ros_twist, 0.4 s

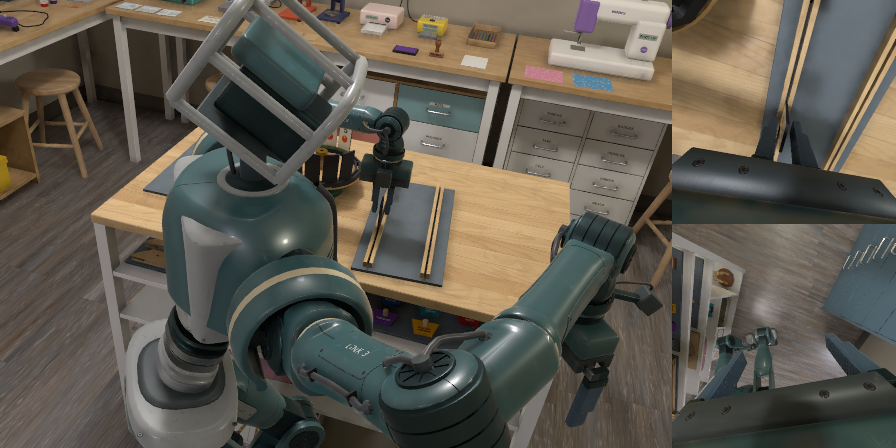R 343 -337 254, 0 0 -100, 0 -100 0, 110. L 392 348 78, 0 0 -100, 87 -50 0, 19. Base. Camera -115 -772 835, 28 78 -55, 95 -29 7

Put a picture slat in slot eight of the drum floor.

right_twist: {linear: {x: 0.000, y: 0.000, z: 0.000}, angular: {x: 0.00, y: 0.00, z: 0.00}}
right_gripper: {position: 0.110}
left_twist: {linear: {x: 0.001, y: 0.000, z: -0.003}, angular: {x: 0.01, y: 0.02, z: -0.02}}
left_gripper: {position: 0.000}
cmd_vel: {linear: {x: 0.000, y: 0.000}, angular: {z: 0.000}}
